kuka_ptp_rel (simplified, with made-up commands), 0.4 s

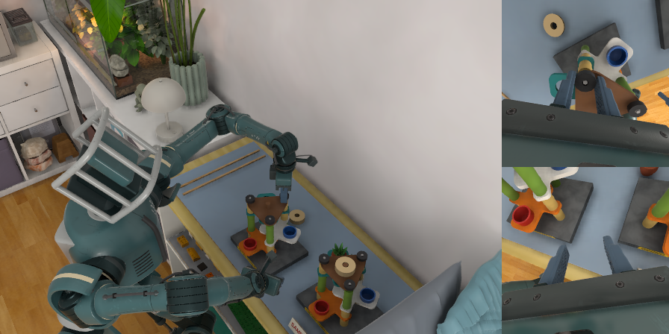R joints 118 3 -139 103 -101 -3 36, 436 105 126, 15 69 -71, 98 -22 0, 53. L joints 94 68 -80 105 -85 103 45, 426 349 230, 0 0 -100, 13 -99 0, 30. Torso joints 321. Base. Camera 654 -850 1480, -20 71 -68, 97 24 -3

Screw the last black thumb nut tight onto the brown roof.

R: PTP_REL {A1 0.16, A2 0.00, A3 0.00, A4 0.10, A5 0.04, A6 -0.02, A7 0.05}
L: PTP_REL {A1 -0.85, A2 0.08, A3 1.18, A4 0.25, A5 -0.25, A6 0.37, A7 -44.31}
L: GRIP(25.2)
